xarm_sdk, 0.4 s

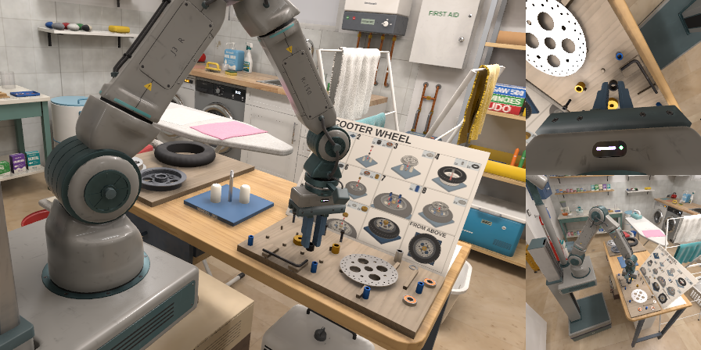R 416 -232 59, 0 0 -100, -79 61 0, 17. Base. Camera -304 -491 482, 82 45 -35, 51 -85 10
arm.set_servo_cartesian([416.2, -232.3, 59.3, 179.8, -0.1, -127.7])
arm.set_gripper_position(128)
base.move(0.0, 0.0, 0.0)

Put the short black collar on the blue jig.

arm.set_servo_cartesian([447.1, -157.7, 112.5, 179.7, 0.0, -118.0])
arm.set_gripper_position(0)
base.move(0.2, 0.0, 0.0)
